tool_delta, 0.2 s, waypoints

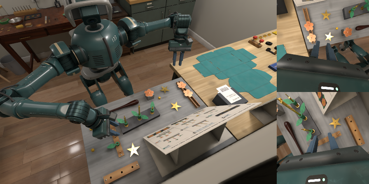R -113 568 227, 45 89 7, 15 0 -99, 34. L 207 502 584, -1 93 -35, -100 0 2, 22. Base. Camera 694, -2 79 61, 100 2 0

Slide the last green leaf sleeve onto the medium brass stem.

R460526525502500495500 L499500500500500501500 B500500500
